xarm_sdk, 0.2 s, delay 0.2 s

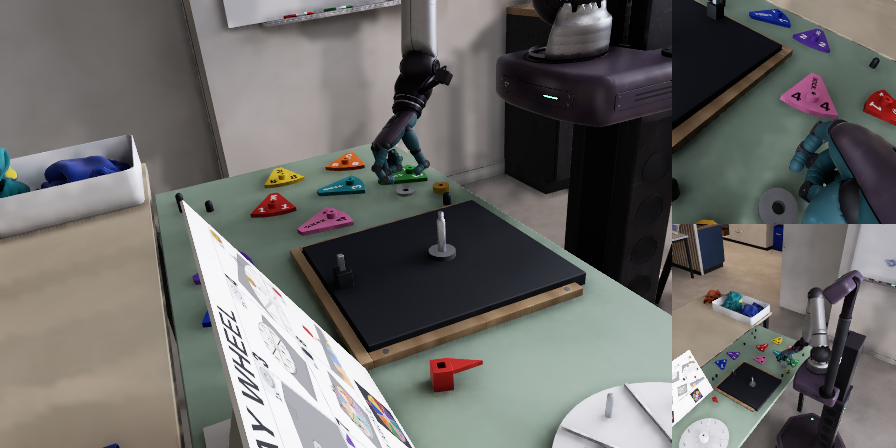R 341 -93 26, -6 35 -94, 98 18 0, 30, tips 16 15 107, 16 78 107, 6 44 74, -10 40 66, -22 39 60. Base. Camera 758 813 448, -25 -86 -45, -93 34 -12
arm.set_servo_cartesian([340.5, -92.9, 25.6, 179.7, -20.7, 100.3])
arm.set_gripper_position(270)
arm.move_thumb(15.7, 15.3, 107.4)
arm.move_index(15.9, 77.9, 107.5)
arm.move_middle(6.0, 43.6, 74.1)
arm.move_ring(-10.0, 40.2, 66.1)
arm.move_little(-21.6, 38.9, 59.6)
base.move(0.0, 0.0, 0.0)

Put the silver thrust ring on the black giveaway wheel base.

arm.set_servo_cartesian([340.1, -91.9, 4.4, 179.8, -20.7, 100.3])
arm.set_gripper_position(269)
arm.move_thumb(15.7, 15.1, 107.4)
arm.move_index(15.5, 77.9, 107.4)
arm.move_middle(6.0, 43.6, 73.5)
arm.move_ring(-10.8, 40.3, 66.2)
arm.move_little(-21.4, 39.0, 59.6)
base.move(-0.1, -0.1, 0.0)
